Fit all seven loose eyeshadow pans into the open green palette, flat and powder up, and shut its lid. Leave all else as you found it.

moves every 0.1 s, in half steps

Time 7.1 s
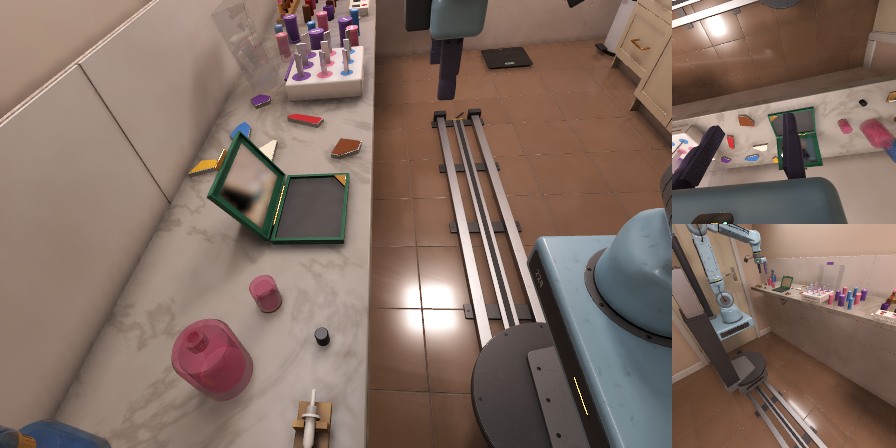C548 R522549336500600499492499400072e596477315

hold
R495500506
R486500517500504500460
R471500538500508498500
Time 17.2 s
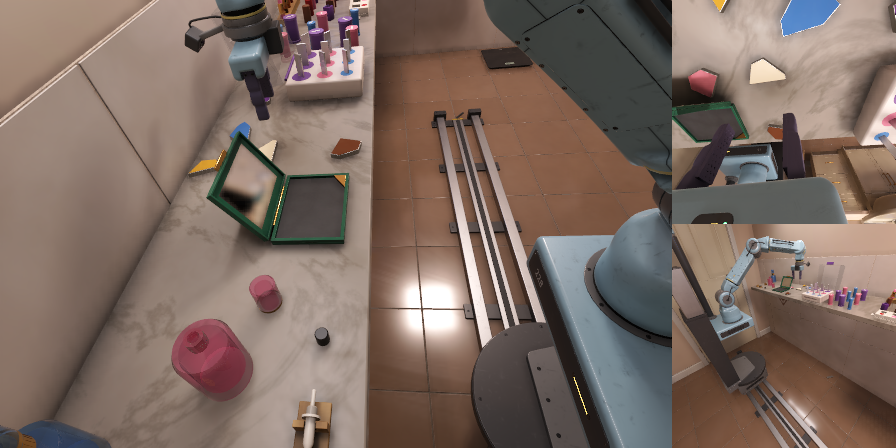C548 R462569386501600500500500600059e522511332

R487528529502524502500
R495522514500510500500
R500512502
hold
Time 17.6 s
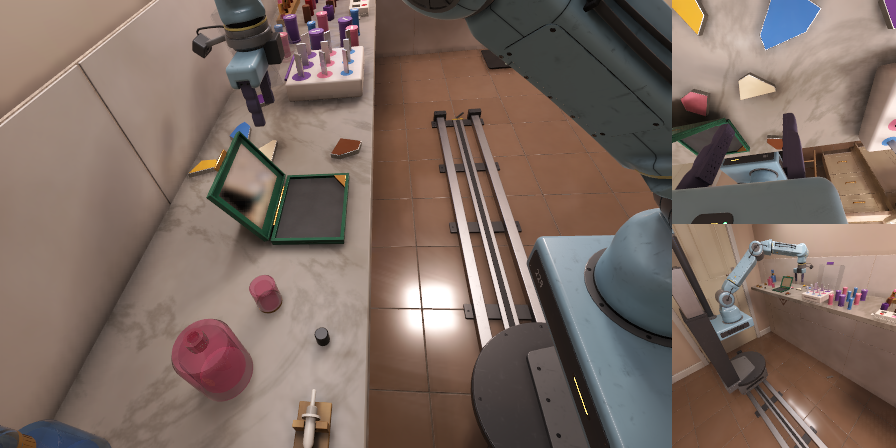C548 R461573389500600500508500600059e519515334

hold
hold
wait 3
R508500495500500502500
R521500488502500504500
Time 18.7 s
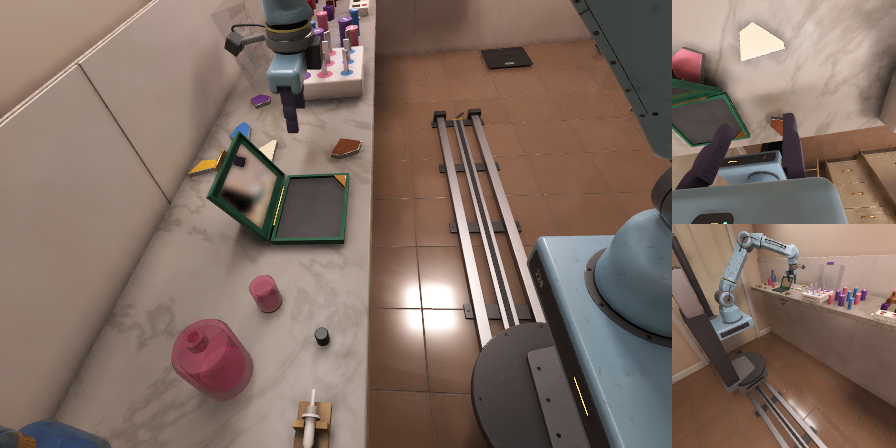C548 R477573380491600501508500600059e532501324

R597496446501500514500
R601496447503500514500
R601496449503500514500
R599498447501500514500
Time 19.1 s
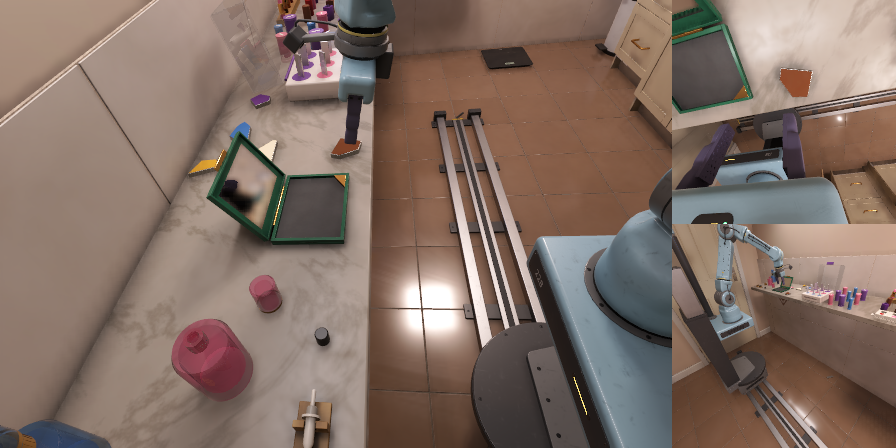C548 R496573370481598502508499600059e555486317

R599496449501500514500
R591498452501500512500
R576498461501500510500
R557500469499500508500
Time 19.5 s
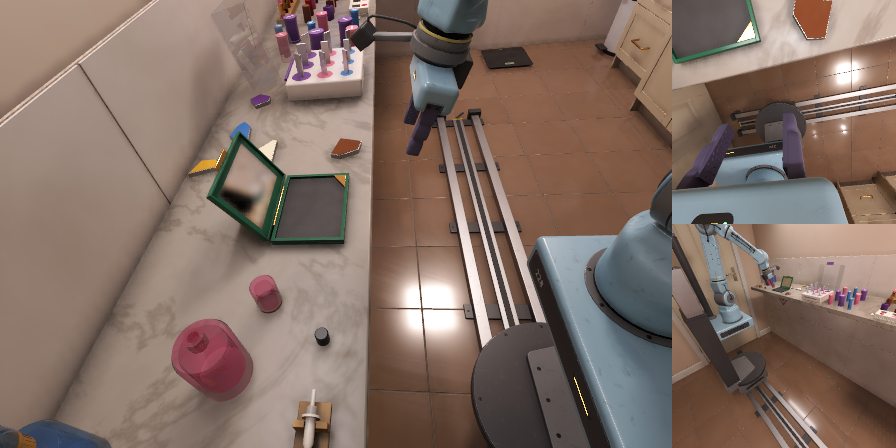C548 R518573359470595503508500600059e585478320

R536502481500500504500
R517504491
R504504496500500500500
hold
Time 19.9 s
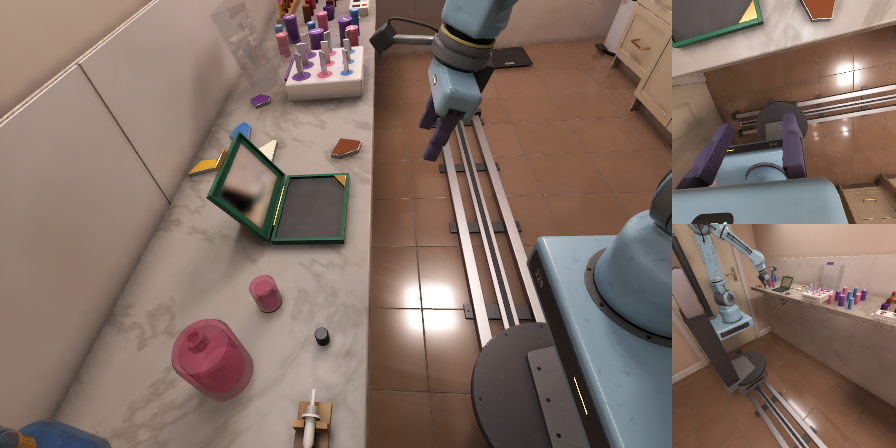C548 R521574357469595503508500600059e594478323

hold
hold
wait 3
R500500496500492500500
R501500490500480498500
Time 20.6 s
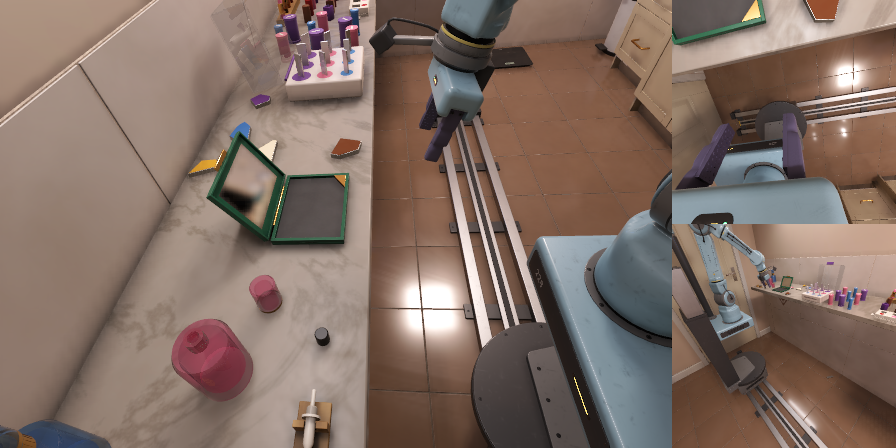C548 R521574356469595501504500600059e594478323

R500500482500462498500
R498500474500446498500
R499500468500434496500
R499502462500424496500
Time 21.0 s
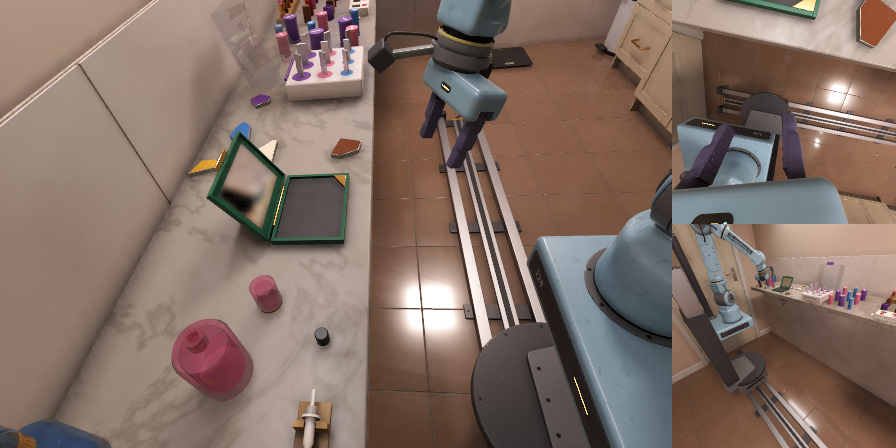C548 R521574350473596489461500592059e592478323

R500502460500418496500
R500500458500414496500
R500500458502412496500
R502502460502412496500
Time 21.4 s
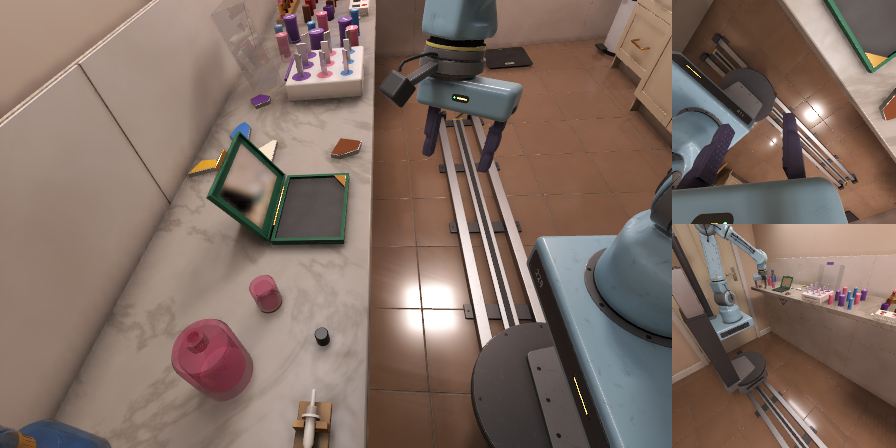C548 R521574341487596477413500550059e586478320

R501502462502412498500
R499502462502416498500
R501502462502414498500
R499500462502412498500
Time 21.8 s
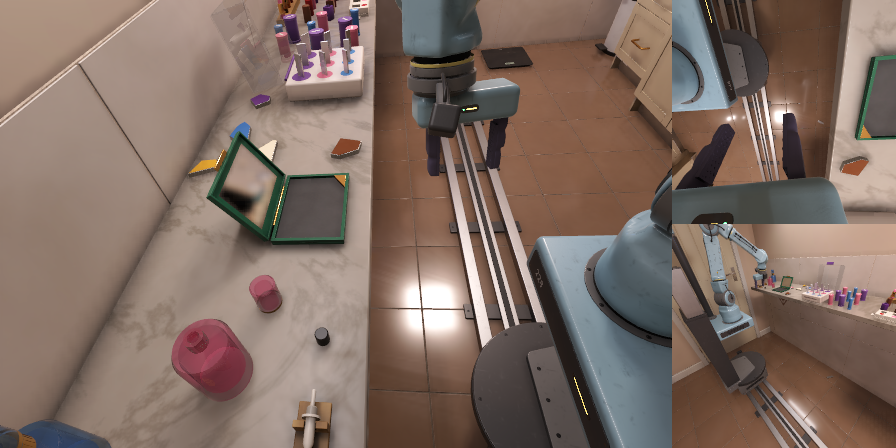C548 R521574333503597475401500487059e580479316

R501500464502412500500
R501500464502414500500
R499500466502416500500
R497500464502412500500
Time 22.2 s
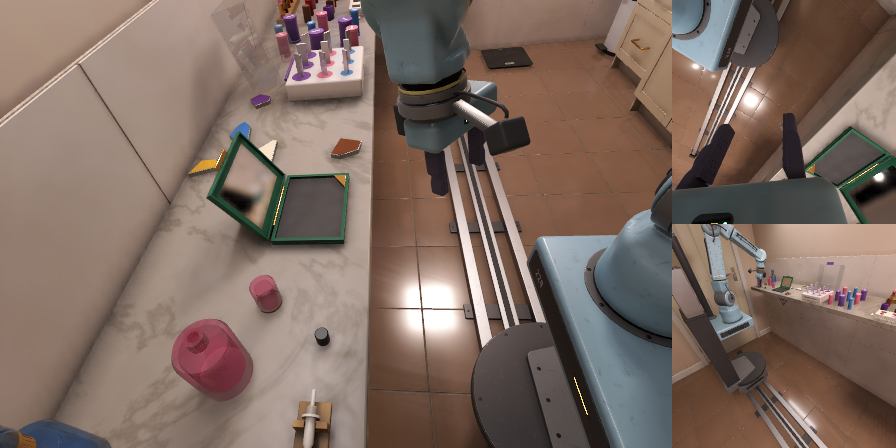C548 R521574325517597484430500429059e577479314

R499500466502416502500
R499500468500418502500
R498504472500430502500
R496508478500446502500
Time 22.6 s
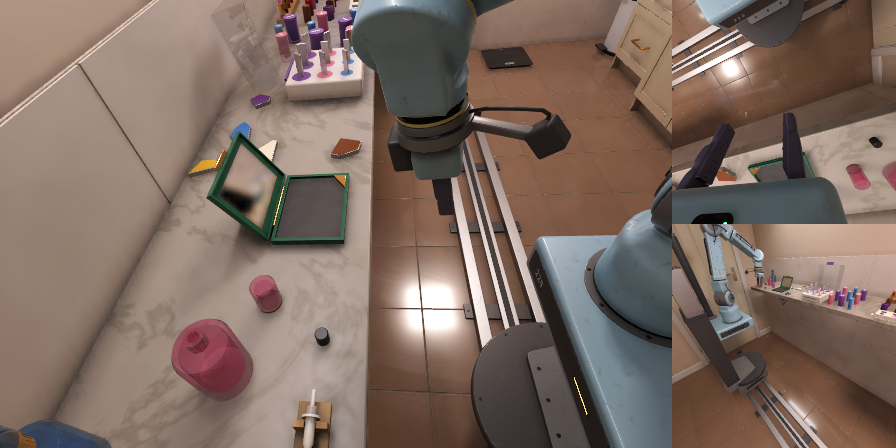C548 R521574318521598496480500402059e577479312

R499510486500468500500
R501512494500484500500
R500508498500494500500
R500504500
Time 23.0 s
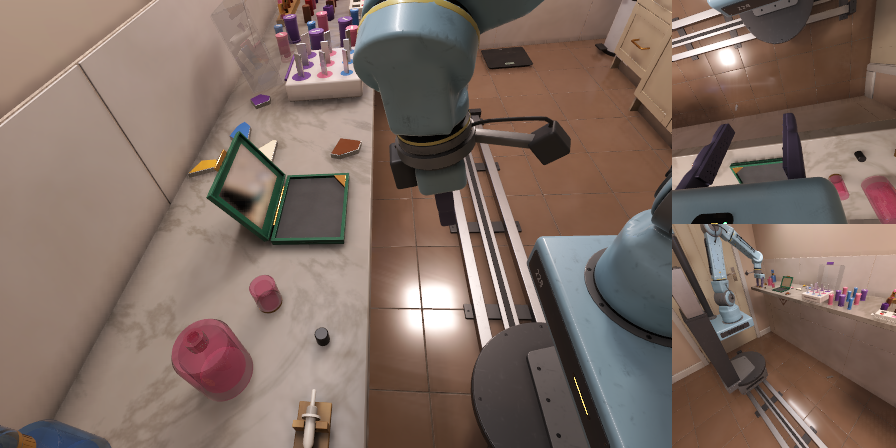C548 R521576317521598498492500400059e576480310

hold
hold
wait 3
R499502510501504506476
R496508524503510512500
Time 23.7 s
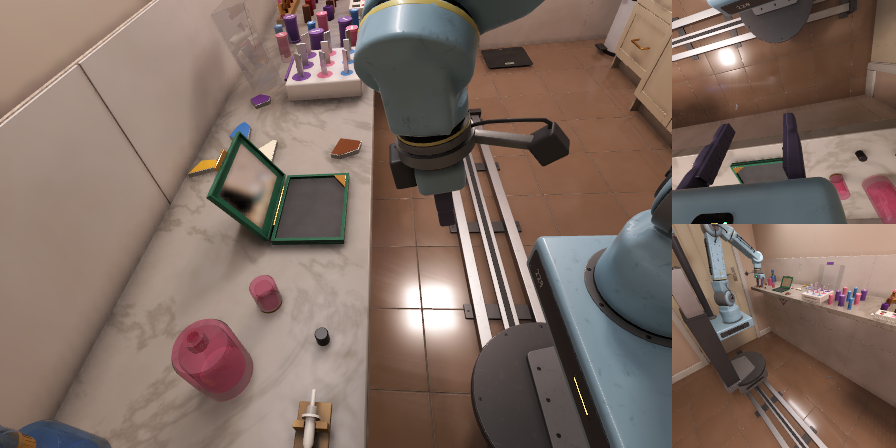C548 R521577318519598498491500400056e576479311

R494514548504520522500
R490520567505530533500
R488524587510538541500
R485526597514542545500
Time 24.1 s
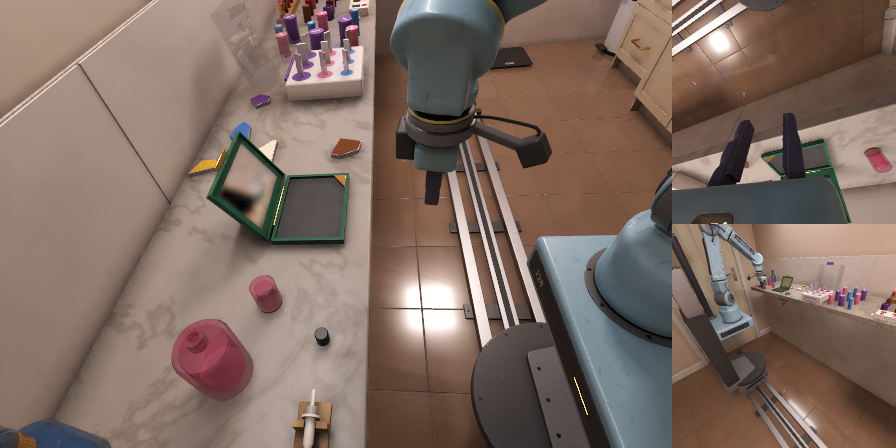C548 R519581332497600502470500405035e581479315

R488524591516538542500
R491520580517532534500
R493514558514524523500
R495508534509514515500
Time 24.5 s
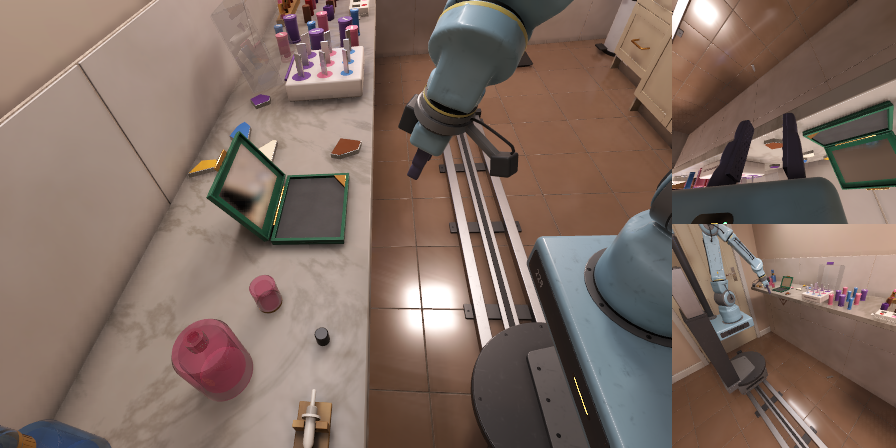C548 R517586349474595516447500415035e581479317

R499504516505506507500
R499502506502502502500
hold
hold
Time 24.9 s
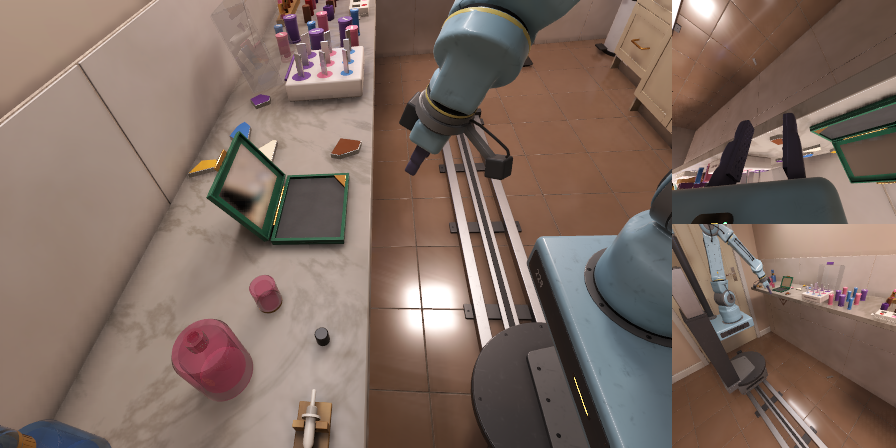C548 R516586351471594519445500417035e580479317

hold
B500494500
B500483500
B500470500
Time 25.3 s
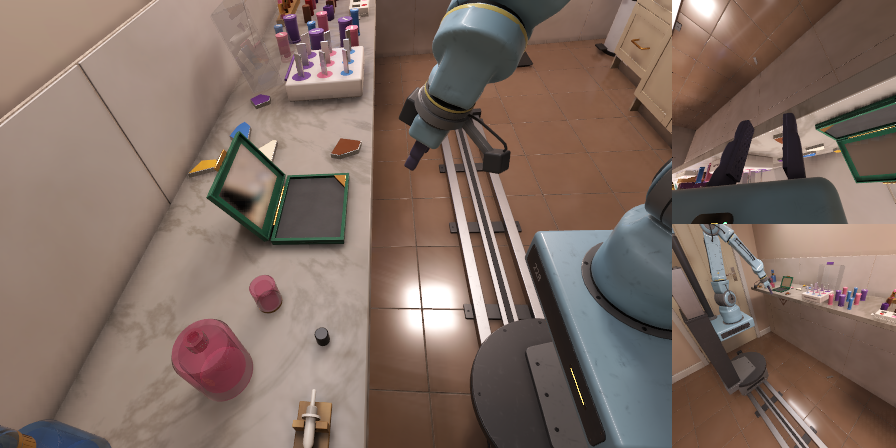C548 R517586356471594519445500417035e580479320

B500459500
B500451500
B500445501
B500440501
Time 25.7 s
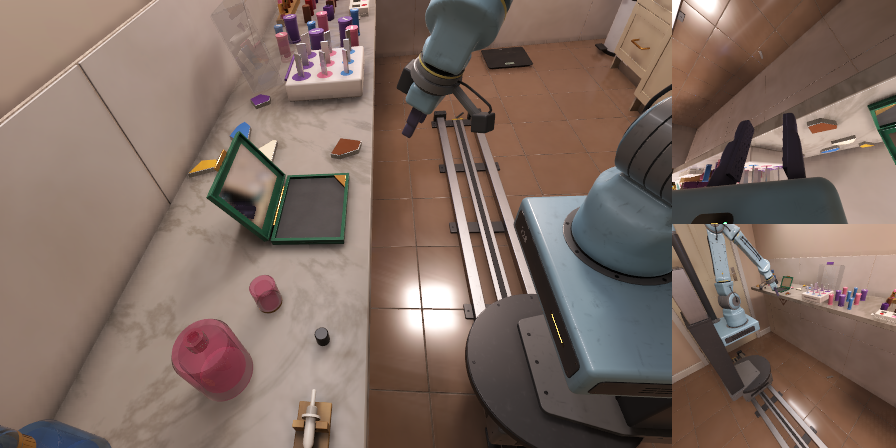C548 R519586378471594519445500417035e582479340

B500437500
B500439500
B500443500
B500449500
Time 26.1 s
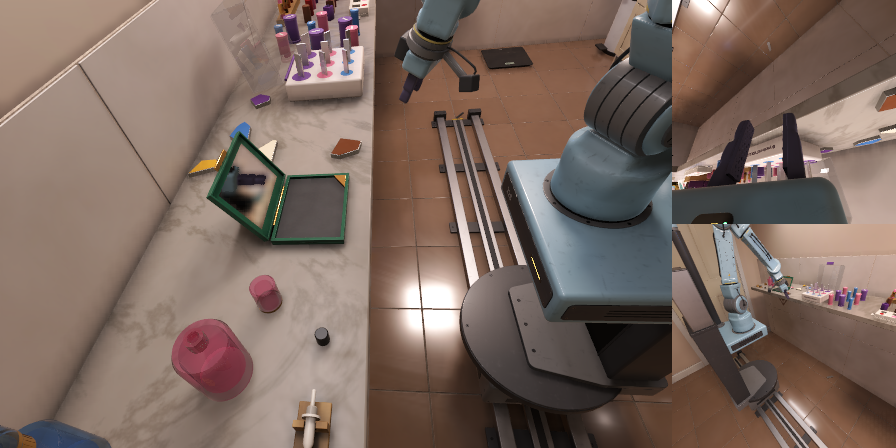C548 R521586404471594519445500417035e584479367

B500456500
B500467501
B500479500
B500491500
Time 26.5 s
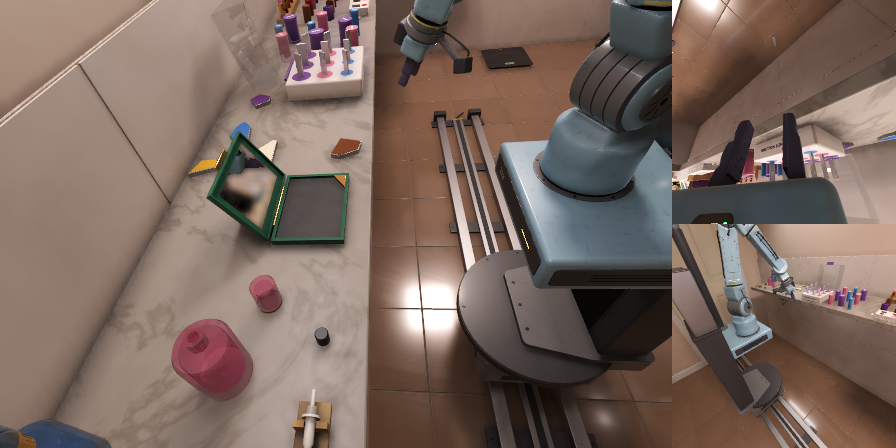C548 R522586417471594519445500417035e586479382

hold
hold
B500499500
R500504500
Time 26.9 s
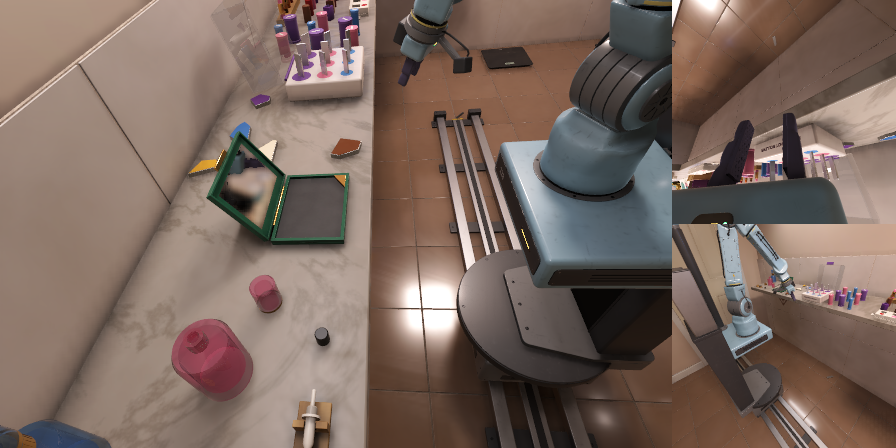C548 R522586417471594519445500417035e586479383

R500512500e500512500
R500520500e502522500
R500524502e504528500
R500528500e502530500
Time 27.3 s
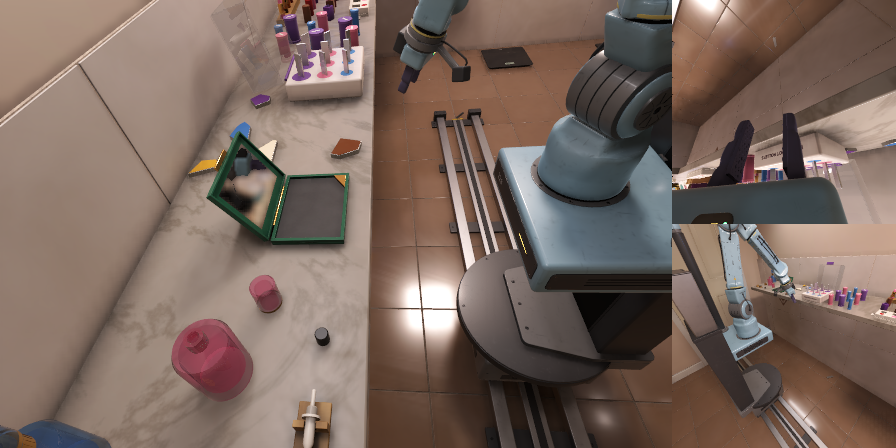C548 R522591417471594519445500417035e586483383

R500536500e500536500
R500542500e498540500
R500548500e494542499
R500552500e488542499
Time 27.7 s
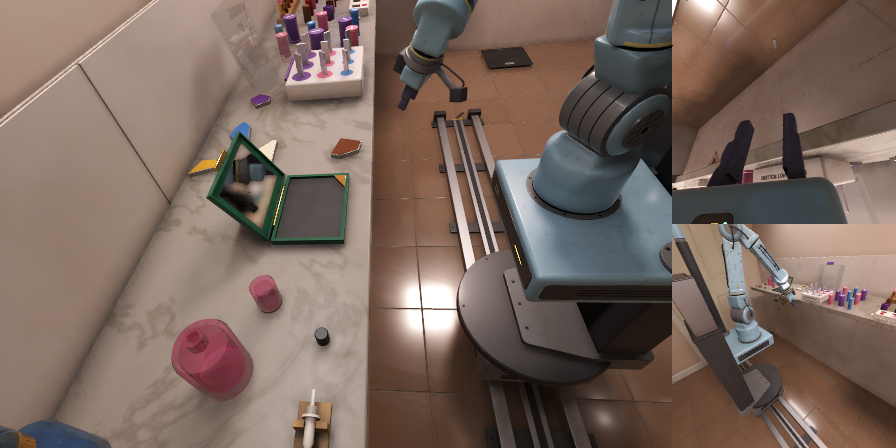C548 R522601417471594519445500417035e585491383

R500546500e494542499
R500538500e500540500
R500538500e500540500
R498540502e498540500
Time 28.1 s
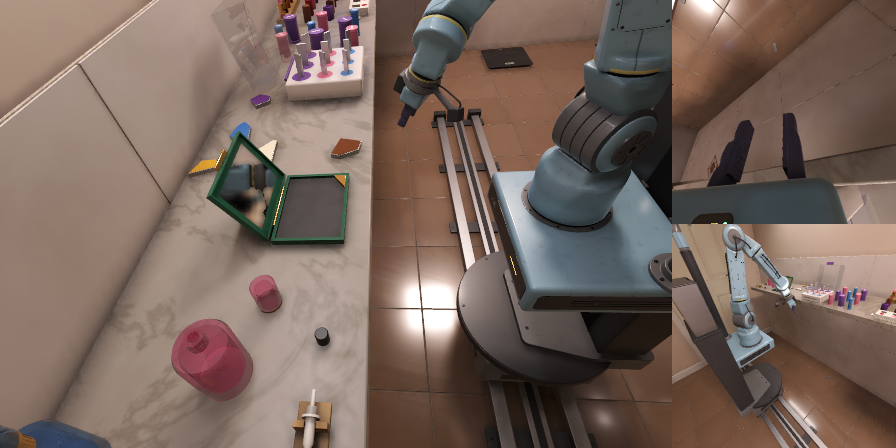C548 R522610417471594519445500417035e584500383

R500536502e502540500
R500540500e502540500
R500542498e500540500
R500540500e502540500
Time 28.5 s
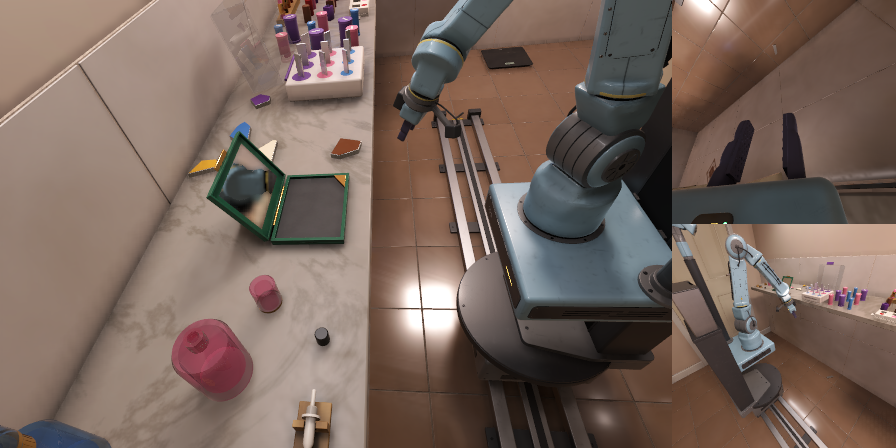C548 R522619417471594519445500417035e584509383

R500540500e500540500
R500540500e500540500
R500540500e502540500
R500540500e500542500
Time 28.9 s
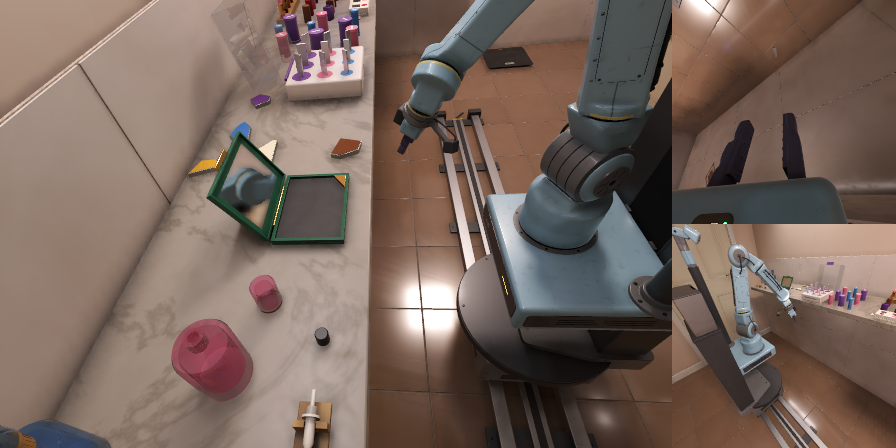C548 R522628417471594519445500417035e584518383

R500540500e500540500
R500540500e500540500
R500538500e502540500
R500538500e502540500
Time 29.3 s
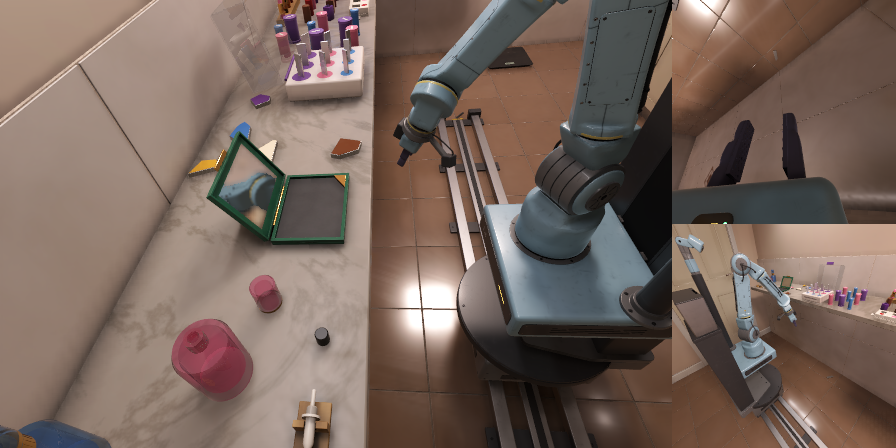C548 R522637417471594519445500417035e584527383

R500538500e502540500
R500544500e498542500
R500542500e500542500
R500544502e498542500
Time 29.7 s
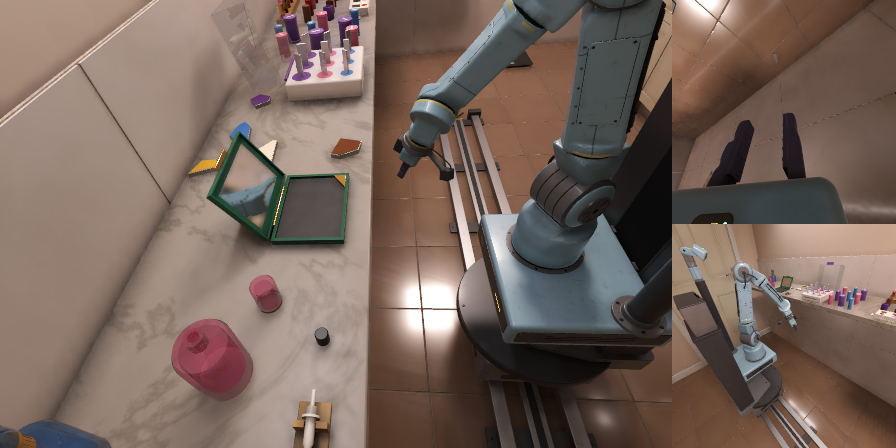C548 R522646417471594519445500417035e584536383

R500540500e500540500
R500538500e502540500
R500538500e500540500
R500540500e500540500
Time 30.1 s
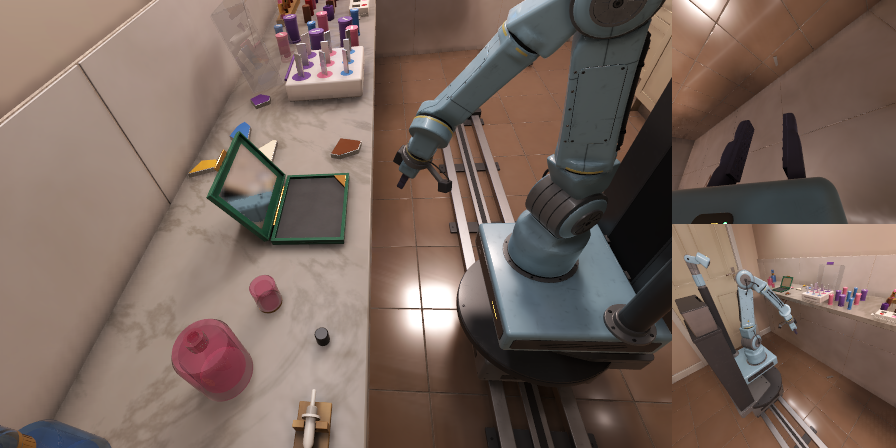C548 R522655417471594519445500417035e584545383

R500540500e500540500
R500542500e500540500
R500542500e500542500
R500540500e502540500
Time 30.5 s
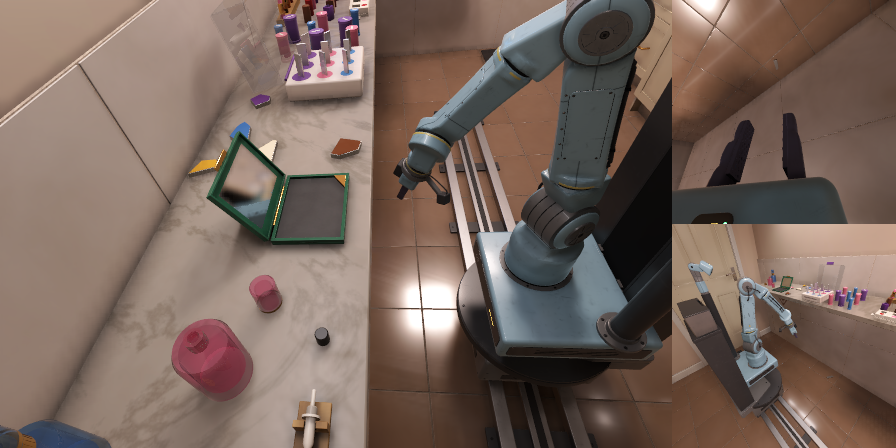C548 R522664417471594519445500417035e584554383

R500540500e500540500
R500542500e500542500
R500540500e502542500
R500540500e502540500
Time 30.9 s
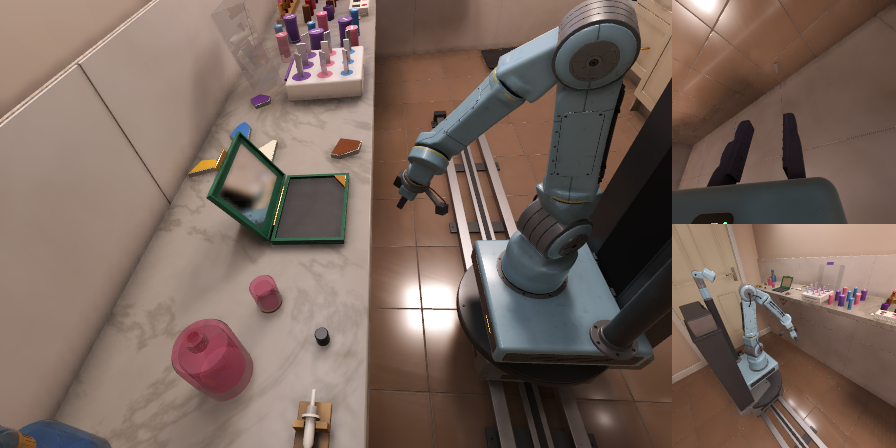C548 R522673417471594519445500417035e584563383

R500542500e498540500
R500540500e498540500
R500540500e502540500
R500534500e508540501
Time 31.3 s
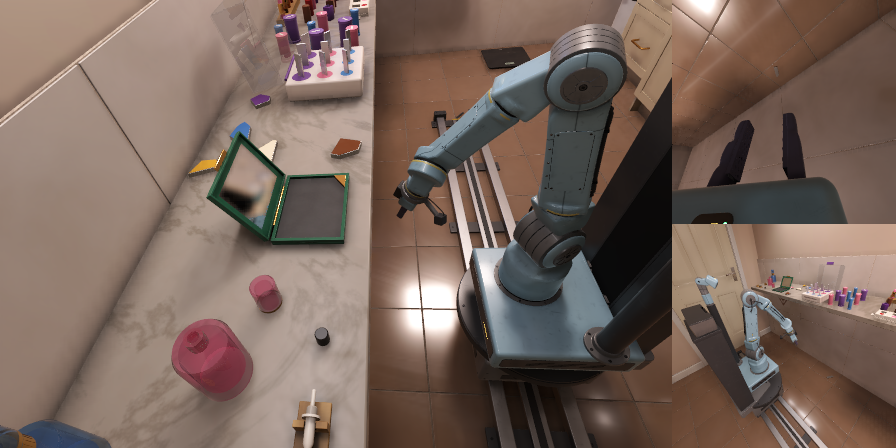C548 R522682417471594519445500417035e584572383

R500528500e514538503
R500522500e510530503
R500516500e504518500
R500510500e498508500
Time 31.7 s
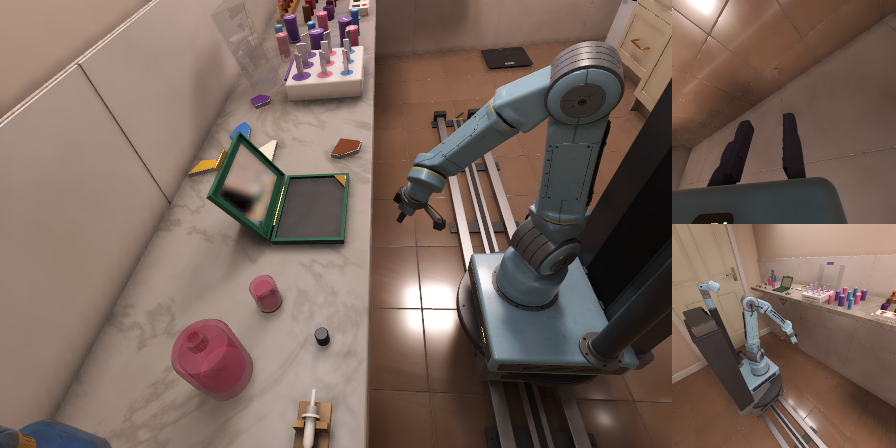C548 R522686417471594519445500417035e586578383

hold
hold
hold
R496510504
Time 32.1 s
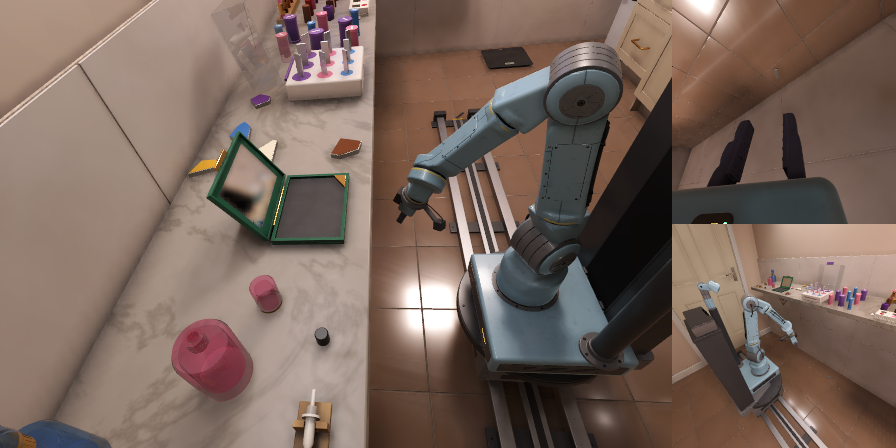C548 R522686417471594519445500417035e586579383

R491522509
R484534517
R480542520502500502500
R478548524
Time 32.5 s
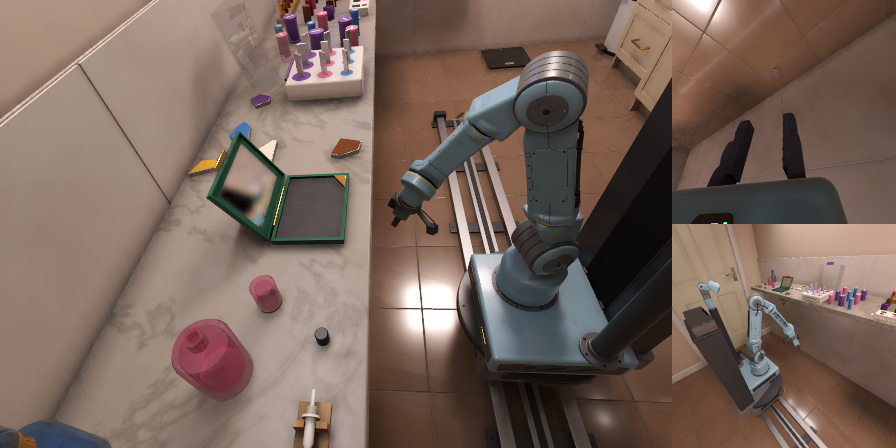C548 R518694421471594520445500417035e575581384

R480548522
R480548522500502502500
R478546522
R478544520500500502500
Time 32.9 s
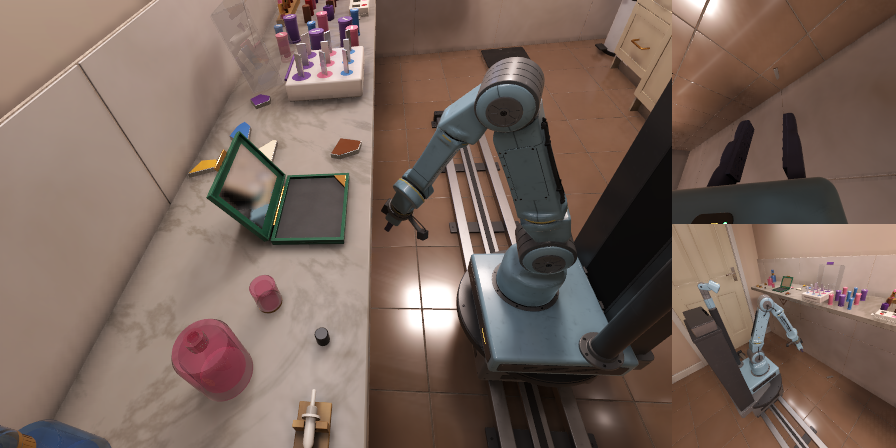C548 R513704426470593520444500417035e563586393

R474552524
R460580539502500504500
R449604550501500506500
R445616553501502506500
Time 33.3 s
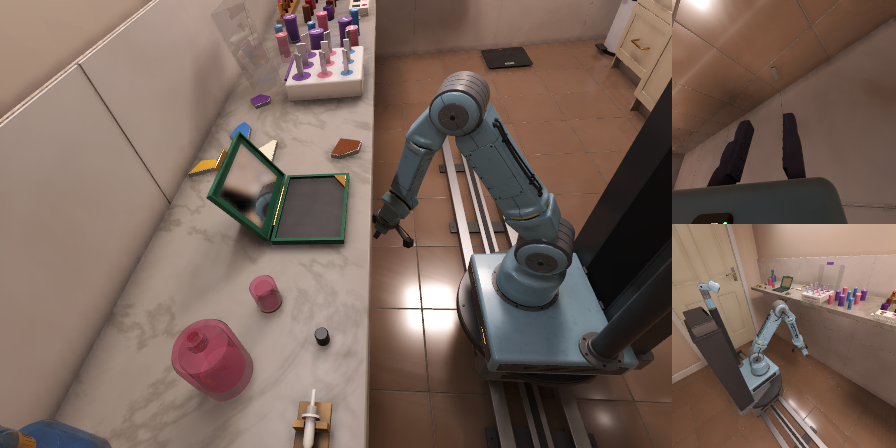C548 R504723435468592521445500417035e548597410

R443614553503502506500
R443616555
R445612555504500504500e441612573
R445614555503500506500e450616568
